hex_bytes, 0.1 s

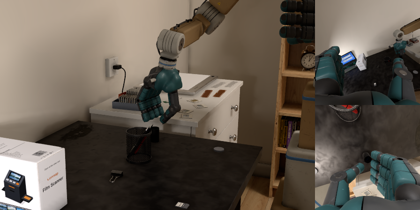R 6 441 1462, -15 98 13, -80 -20 57, 19, tips 0 -24 181, 43 21 184, 14 21 184, -14 21 184, -43 21 184. L 316 92 1007, -93 7 35, 35 39 85, 156, tips 0 97 180, 43 -93 183, 14 -93 183, -14 -93 183, -43 -93 183. Camera 1282, 0 27 96, 100 0 0

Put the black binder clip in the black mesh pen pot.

7717F57E2800800800DA28007EB8068008008008008008008008008008008008008068057FB800800800000800800800800800800800800800800800800800800800
